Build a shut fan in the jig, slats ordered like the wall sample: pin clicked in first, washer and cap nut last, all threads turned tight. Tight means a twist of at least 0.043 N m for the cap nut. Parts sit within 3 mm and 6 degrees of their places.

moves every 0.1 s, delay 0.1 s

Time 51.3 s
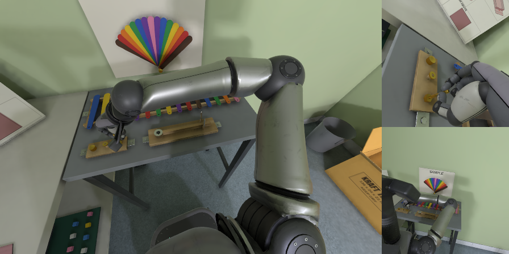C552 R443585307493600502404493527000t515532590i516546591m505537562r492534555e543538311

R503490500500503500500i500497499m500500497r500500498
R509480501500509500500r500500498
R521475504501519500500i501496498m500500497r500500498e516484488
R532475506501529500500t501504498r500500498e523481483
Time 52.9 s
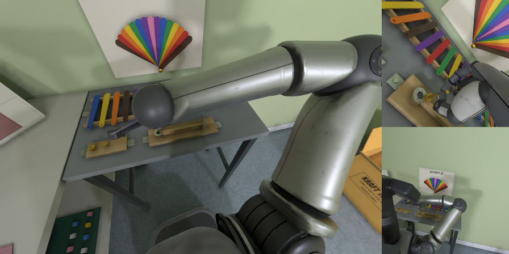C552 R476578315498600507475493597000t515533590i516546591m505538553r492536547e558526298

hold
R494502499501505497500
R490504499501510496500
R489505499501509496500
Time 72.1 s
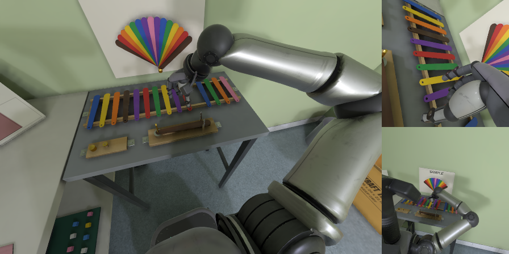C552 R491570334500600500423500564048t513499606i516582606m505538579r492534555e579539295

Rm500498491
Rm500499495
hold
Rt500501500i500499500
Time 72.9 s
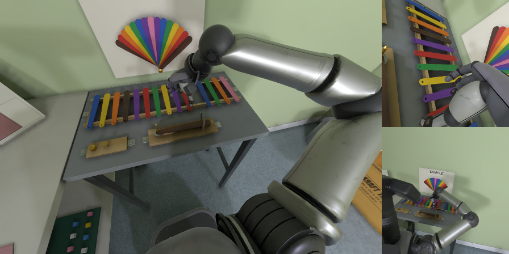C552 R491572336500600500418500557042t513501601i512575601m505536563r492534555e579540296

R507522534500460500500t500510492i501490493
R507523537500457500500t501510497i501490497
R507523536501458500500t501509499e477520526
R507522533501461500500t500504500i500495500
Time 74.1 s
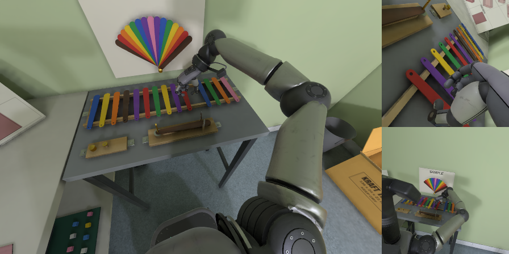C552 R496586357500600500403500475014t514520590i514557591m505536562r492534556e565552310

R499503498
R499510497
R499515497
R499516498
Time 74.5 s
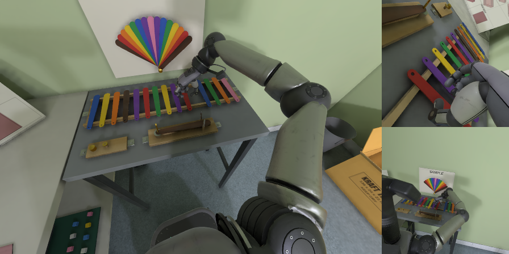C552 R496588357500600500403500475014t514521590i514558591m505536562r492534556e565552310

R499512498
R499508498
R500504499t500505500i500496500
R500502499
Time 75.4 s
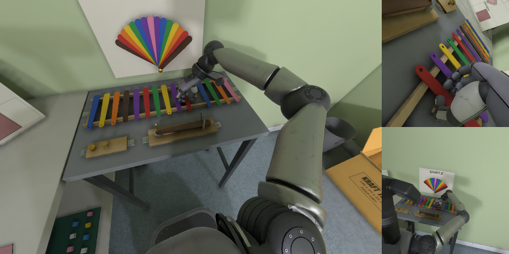C552 R496593357500600500403500475007t515525590i515553591m505536562r492534556e566554310

Rt500502498i501497498m500500498r500500497
R499492497500502500500m500500497
R498479494500506500500t500503499i500496499m500500497
R496468485500517500500t500504499i500495499m500500497r500500498
R493462474500530500500m500500497r500500498
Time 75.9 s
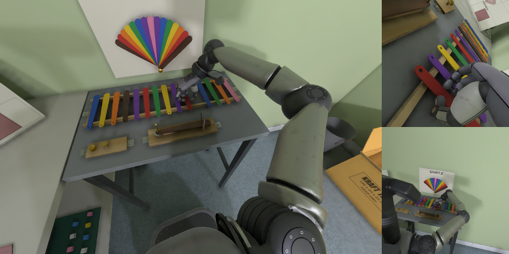C552 R495591356500600500403500478007t515525590i515553591m505536560r492534553e567553310

R490464464500541500500r500500498e530482473
R488470459501546500500t501505498i501495498m500500497r500500498e528482472
R487477457500549500500
R487483457500549501500m500500498r500500498
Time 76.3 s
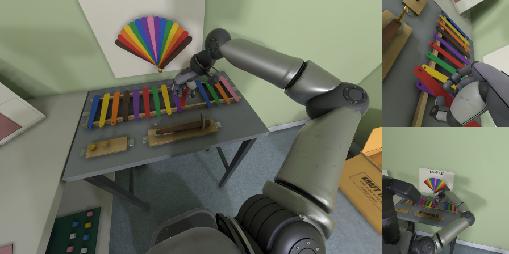C552 R493579346501600500402501519007t514525590i515552592m505536556r492534551e575547302

R487487457500550501500
R487490458500550501500m500501498r500501498e492466483
R488493460500548501500e482463485
R489495463500545501500e475462487
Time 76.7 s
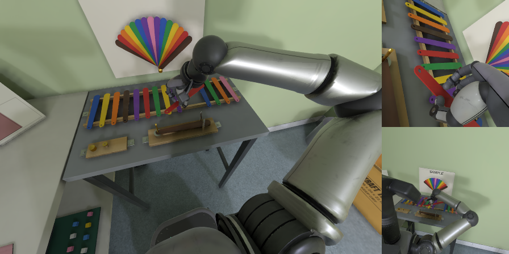C552 R489574331501600500429501570007t515525590i515552592m505537554r492534549e577537294

R491498470500537501500e474466488
R493501478500528501500t500505498r500501499e477474491
R496502487500517500500e485484495
R498501493e492493498
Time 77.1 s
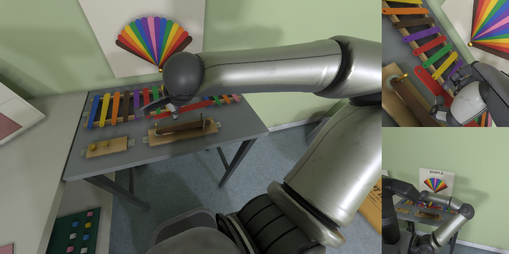C552 R486573320500600501470500596007t515525590i515552592m505537553r492536547e568524290

hold
R499500499
hold
R499500500500500500500
hold
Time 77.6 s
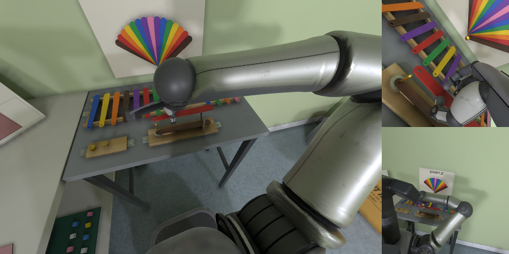C552 R486573319500600500475500597007t515525590i515552592m505537553r492536547e567523290

hold
R499504499500501501500
R498510498499501502500
R498513497499501502500
R499513498
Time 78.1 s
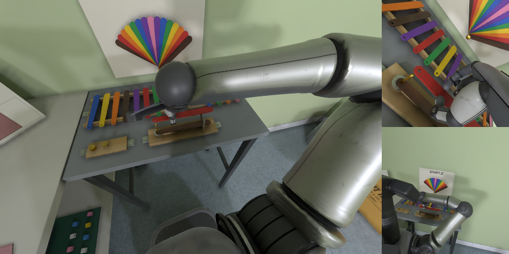C552 R485575318499600500475500597007t515525590i515552592m505537553r492536547e567523290

R499510499
R499509499
R499506499
hold
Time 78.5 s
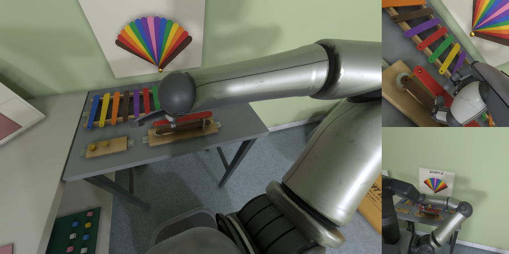C552 R485579318498600499476500597007t515525590i515552592m505537553r492536547e567524291

hold
hold
R499507500
R499514500
R499521499
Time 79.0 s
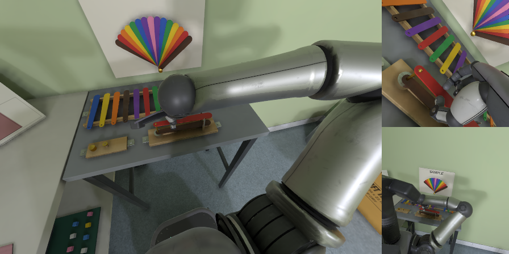C552 R485581318498600499476500597007t515525590i515552592m505537553r492536547e567524291

R499522499
R499518499
R499511499t500504499i501496498
R499505499t500501500i500499500
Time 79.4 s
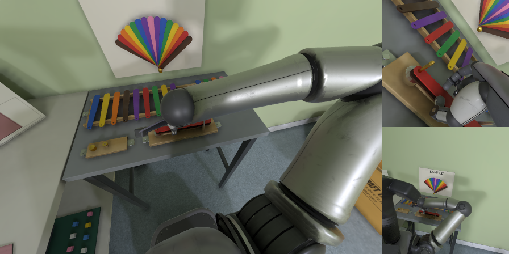C552 R485587318498600499476500597007t515525590i515552592m505537553r492536547e566525293

R499501499t500499500i500501500
Rt500497500i500502500
Rt500496500i500504500
Ri499505500m500500502r500499502
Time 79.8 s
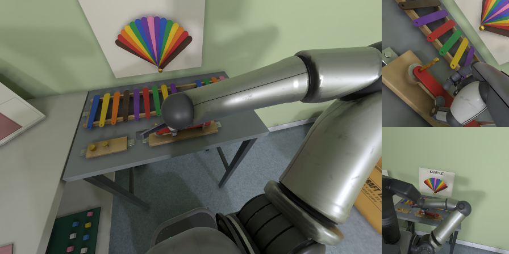C552 R485589318498600499476500597009t515524590i515553592m505537553r492536547e565525293

Ri499504500m500500505r500499504
Rr500498505
R500497500m500500505r500499505
R503488503500496500500m500500504r500499504e511507499
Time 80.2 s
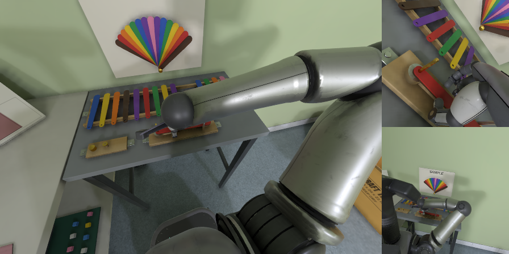C552 R485589318498600499476500597014t515521590i514558592m505537557r492535551e565525293

R509478509501491500500m500499504r500500503
R521474521501480500500
R533475532501470500500
R542482540500463500500
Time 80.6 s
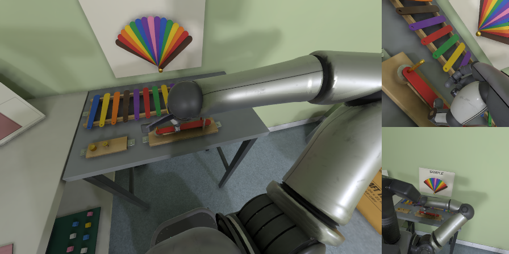C552 R488583321498600500466500594014t515521591i514558592m505536562r492534555e572529292

R546489543500459500500
R546496544501458499500
R546499544502457499500
R546502544502457499500
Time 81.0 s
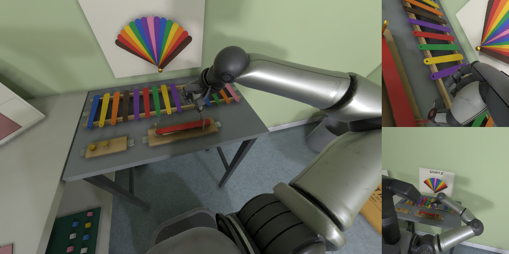C552 R503578335498600498428500570014t515521590i514558592m505536562r492534555e588546289

R546505544501457499500
R546508544501458499500
R545509543502458499500
R542510541502461500500e473500529
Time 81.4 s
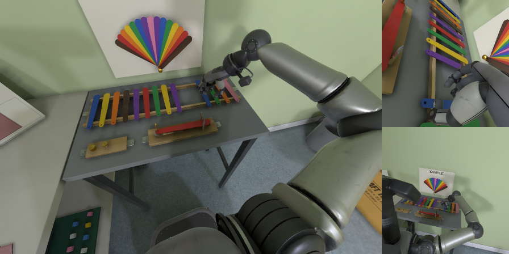C552 R519580351500600498404500526014t515521591i514558592m505536562r492534555e588552292

R537512536502464500500
R528513527501473500500
R519511518501481500500
R510506509501490500500
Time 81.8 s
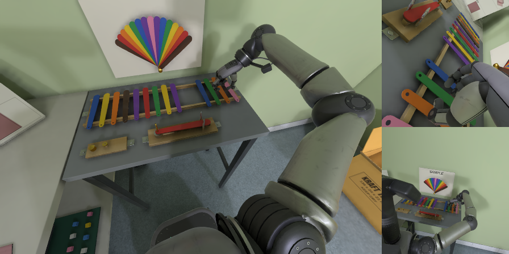C552 R532584364500600499401500484014t515521591i514558592m505536562r492534555e578552302

hold
hold
hold
hold
R498507503
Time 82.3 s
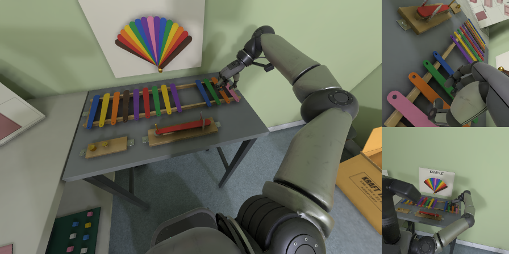C552 R535586366500600500403500475014t515521590i514558592m505536562r492534555e575552304

R496514505
R496517505
R497514503
R499509500
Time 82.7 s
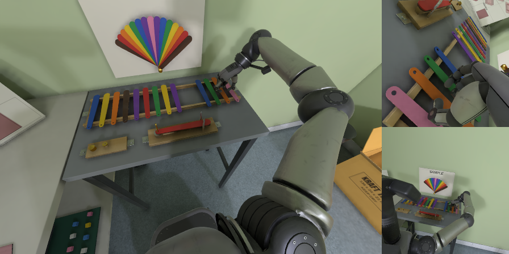C552 R534590368500600500403500475014t515521590i514558592m505536562r492534555e574553305

R499506499t500504500i501496500
Rt500505500i501495500
R499502499i501495500
Ri500495500
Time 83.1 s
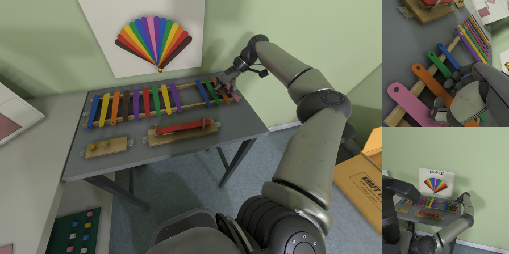C552 R534592368500600500403500475009t515524591i515555592m505536562r492534555e574554306

Ri500495500
Rt500499499i500498499
Rt500502498i501497497m500500498r500500498
Rt500503498m500500497
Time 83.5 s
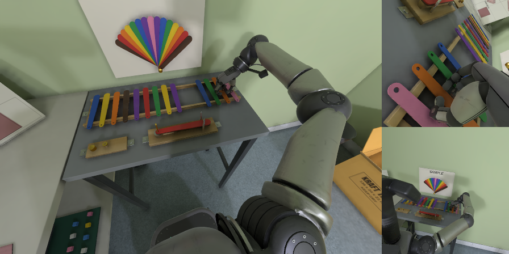C552 R534593368500600500403500475007t514524591i515552592m505536562r492534555e574554306

R499498499t500505499i500496499r500500498
R496488496500503500500m500500497r500500498
R491477491500508500500i501495498r500500498
R480467479500519500500t501505498i501494498m500500497r500500498
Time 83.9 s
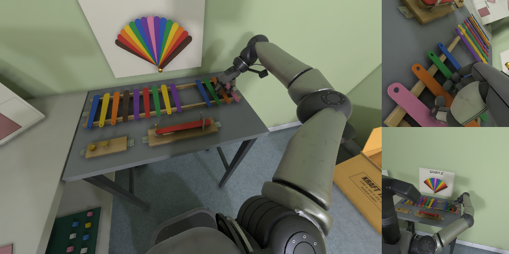C552 R533591367500600500403500477007t514524591i515552592m505536558r492534552e575553304

R469465468500529500500
R461468459500536500500m500500497r500500498
R457474455500539501500
R455480454500541501500e522500475
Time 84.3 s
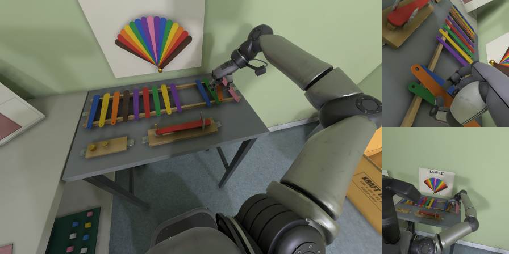C552 R523580357501600500401501511007t515524591i515552592m505536555r492534550e585550294

R454484454500542501500m500501499r500501498
R454487454500542501500
R454490454500542501500
R454492454500542501500e483467499
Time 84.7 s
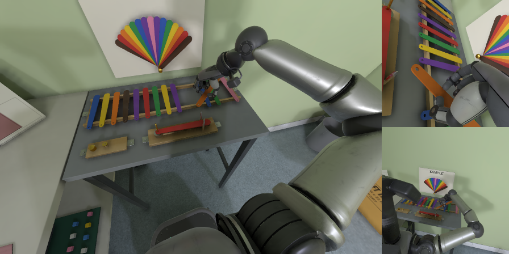C552 R510575343501600500414500551007t515524591i515551592m505537554r492535548e588548290

R455494454500542501500m500501499r500501499e472459503
R457496457499540501500e462454504
R462498462500536501500e457456504
R470500470500528501500e461468505
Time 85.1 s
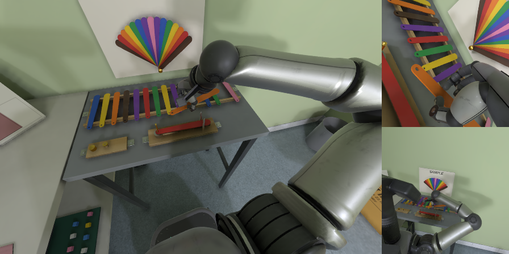C552 R493573326501600500453500588008t515524591i515551592m505538553r492536547e576531290

R479502479500520501500e470480505
R489502489
R495501495499505501500
hold
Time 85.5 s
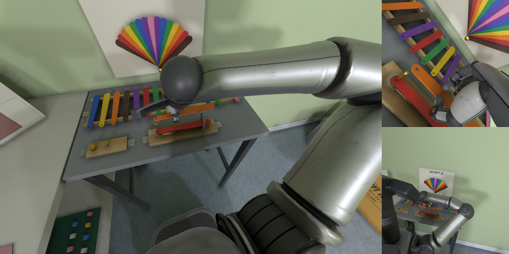C552 R487573319500600500473500596008t515524591i515551592m505538553r492536547e569526291

hold
hold
R498506499499499503500
R498512498499498505500
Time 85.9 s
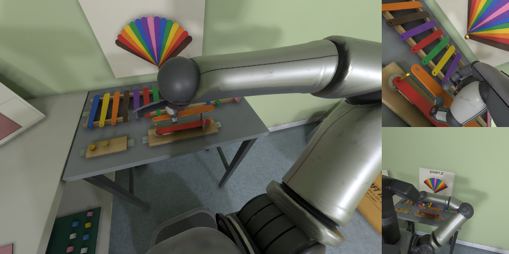C552 R486573319499600500475500597008t515524591i515551592m505538553r492536547e569526291

R499514498
R499512499
R499509499500500501500
R499508499
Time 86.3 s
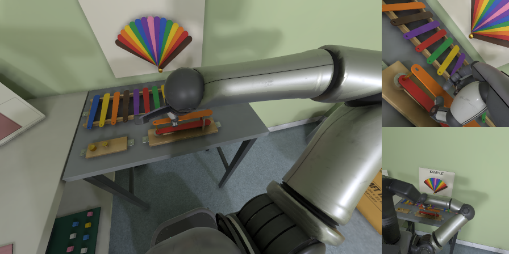C552 R486578318495600499473500596008t515524591i515551592m505538553r492536547e571528292

R499505500
R499503500
hold
hold
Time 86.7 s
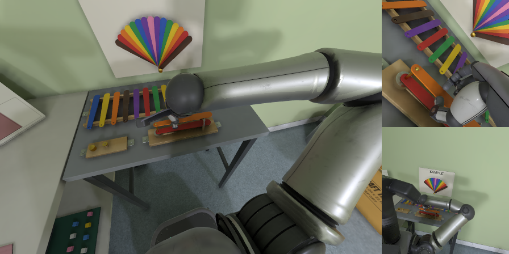C552 R486580319494600499473500596008t515524591i515551592m505538553r492536547e571528293

hold
R499506499
R499513499
R499519499
R499519499
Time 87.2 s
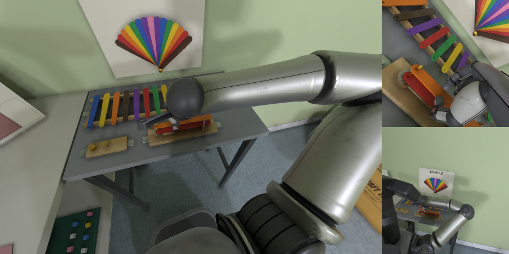C552 R486583318494600499473500596008t515524591i515551592m505538553r492536547e570529293

R499515499
R499510499t499504499i501496498
Rt500501499i500498499
Rt500499500i500501500
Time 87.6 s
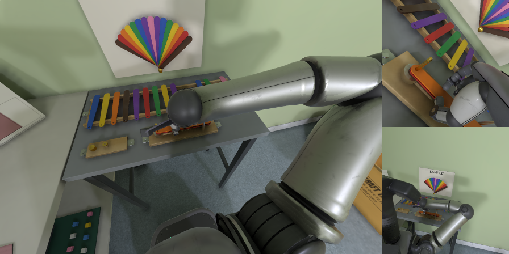C552 R486588318494600499473500596008t515524591i515551592m505538553r492536547e570529294

Rt500498500i500502500
Rt500496500i500504500
Ri499507500m500499504r500499503
Ri499505500m500498506r500498505
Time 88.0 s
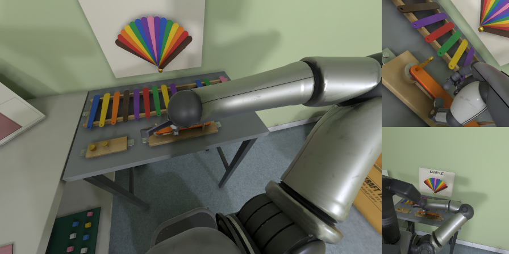C552 R486588318494600499473500596012t515521591i515554592m505538553r492536547e570529295

Rt499500500m500498506r500498506
R499497500500499500500i500500499m500500505r500499505
R498489504500495500500m500500504
R496480509500488500500r500500502e509507500
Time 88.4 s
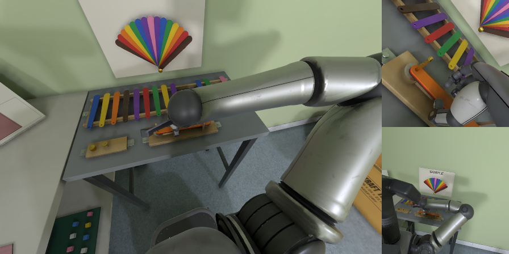C552 R486587318494600499473500596014t514521591i514558592m505536560r492534554e570529294

R494477519501476499500e514515503
R492480527501464499500e514522508
R490486534502456499500e510526512
R490492536502452499500e503526516
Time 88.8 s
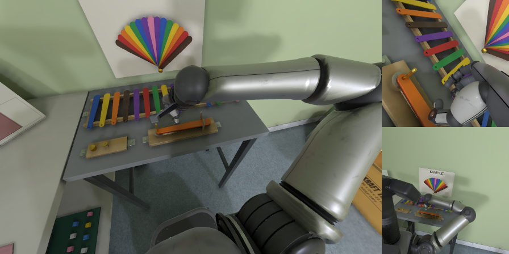C552 R484580325496600497445500584014t514521591i514558591m505536562r492534555e573534295

R490498537502451499500e495524520
R490502537502451499500e487523524
R489505537503452500500e478522527
R489508536503452500500e471522528
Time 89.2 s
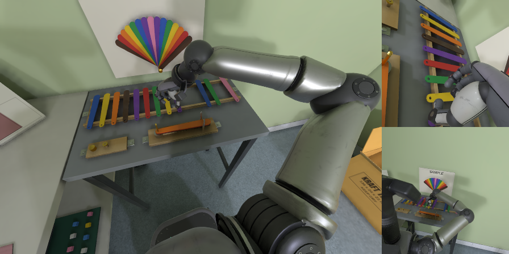C552 R480580338499600497409500540014t514521591i514558591m505536562r492534555e572542302

R490510533503455500500
R491512529502459500500
R493512522502468500500
R495511515501478500500
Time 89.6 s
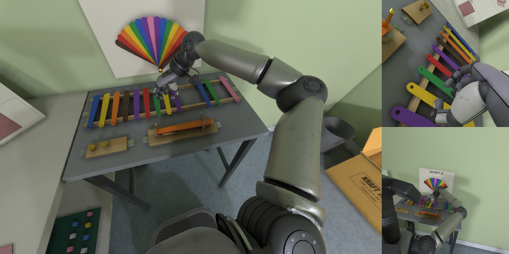C552 R477583349500600499401500490014t514521591i514558591m505536562r492534555e561549311

R498507508501488500500
hold
hold
hold
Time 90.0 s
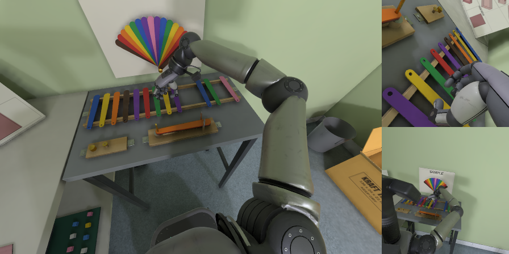C552 R477586352500600500403500475014t514521591i514558591m505536562r492534555e555551314

R499500499
R499501499
R499507498
R499513498
R499516498
R499514499
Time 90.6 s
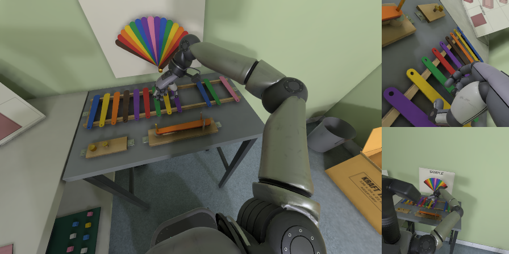C552 R476588352500600500403500475014t514521591i514558591m505536562r492534555e555552314

R498510499
R499506499t501504500i501496501
R499503499t501505500
R500502499i501495500
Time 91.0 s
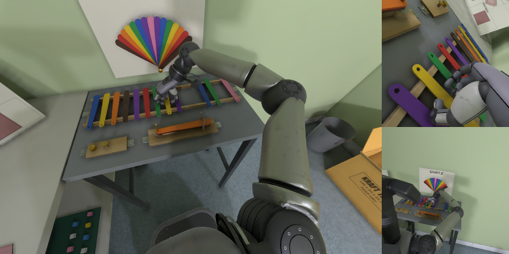C552 R476593352500600500403500475011t514523591i515556592m505536562r492534555e555554315

Ri500494500
Rt500502500i500494500
Rt500499499i500498499
Rt500502498i501497497m500500498r500500498
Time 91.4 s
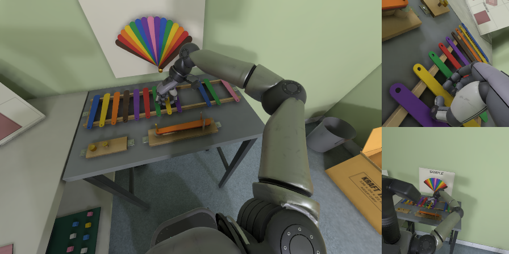C552 R476593352500600500403500475007t515525591i515552593m505536562r492534555e556554315

Rm500500497
R499498499t500505498i500496498r500500497
R500487496500504500500t500504499m500500497
R501474492500510500500i501495499r500500498
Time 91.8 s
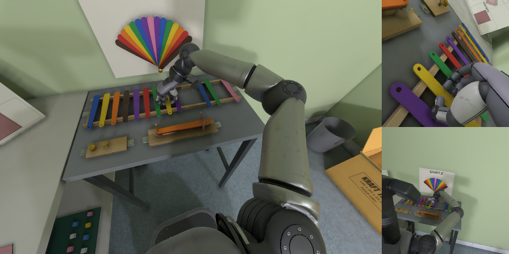C552 R476593352500600500403500475007t515525590i515552591m505536559r492534553e556554315

R504464482501523500500m500500497r500500498e524482485
R507462473501535500500
R509466466500544500500t501505498i501495498m500500497r500500498
R509473463500547500500
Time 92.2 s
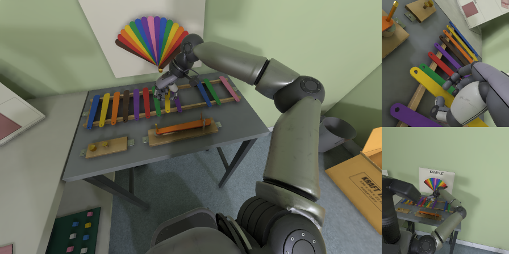C552 R478581346500600501400500504006t514525591i515551592m506536556r492534550e565545308

R509480462500549500500e526472469
R509485462500549501500m500501499r500501498e518473471
R509488462500550501500e509472474
R509490463499550501500
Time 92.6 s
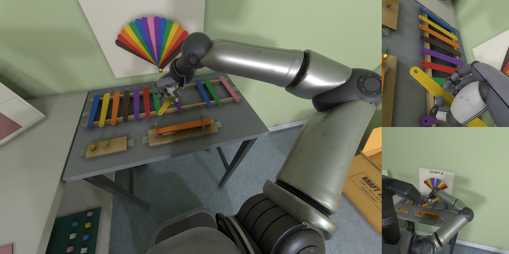C552 R481575335501600501414500552007t515525591i515551592m506537554r492534549e572538300

R509493466499547500500
R508496470500543500500m500501499r500501499
R506500476500533500500e487478487
R504502483500523500500e490488495
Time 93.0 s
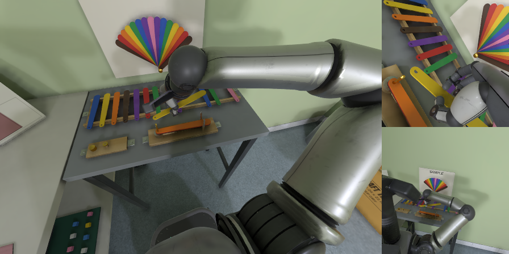C552 R485573323500600500455500589007t515525591i515551592m505537553r492535547e571527292

R502502491500513500500e494497500
Re497499501
hold
hold
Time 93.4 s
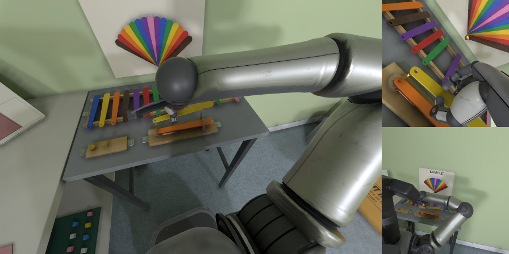C552 R486573319500600500475500597007t515525591i515551592m505538553r492536547e568524290

hold
R499507499498501507500
R499513498497503513500
R500515498497503512500
R499512499498501507500
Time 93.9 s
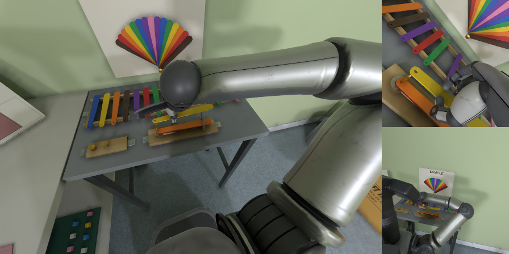C552 R486575319494600499476500597007t515525591i515551592m505538553r492536547e570526291

R499510499
R499508499
R499505499
R499502500
